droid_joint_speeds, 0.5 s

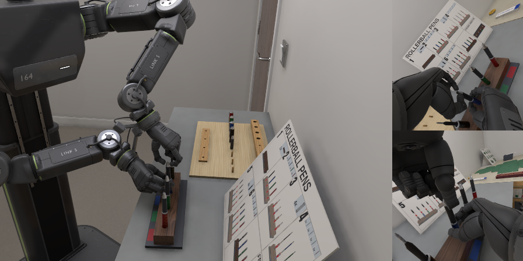R joints 21 10 -64 95 -36 -65 141, 508 70 72, 58 62 -53, 73 -68 0, 11, tips 14 26 105, 19 48 106, 6 50 105, -8 36 47, -18 35 43. L joints 104 16 -133 111 48 -67 122, 504 71 131, 3 6 -100, -98 -18 -4, 4, tips 17 -29 90, 15 -53 92, 6 -38 53, -8 -36 47, -18 -35 43. Torso joints 799. Base. Camera 978 -480 616, -51 73 -46, 81 58 2

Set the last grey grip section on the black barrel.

[-0.12, 0.20, -0.03, 0.28, -0.01, -0.01, -0.02, 0.67, -0.003, -0.011, 0.000, 0.000, 0.020, 0.000, 0.000, 0.015, 0.000, 0.001, -0.002, 0.010, 0.001, -0.006, 0.009, 0.06, 0.58, 0.00, 0.24, -0.21, 0.12, -0.38, 0.85, -0.003, 0.005, 0.000, -0.002, -0.002, 0.000, 0.000, 0.002, 0.017, 0.001, 0.002, 0.014, -0.001, 0.002, 0.007, 0.000, 0.000, 0.000, 0.000]
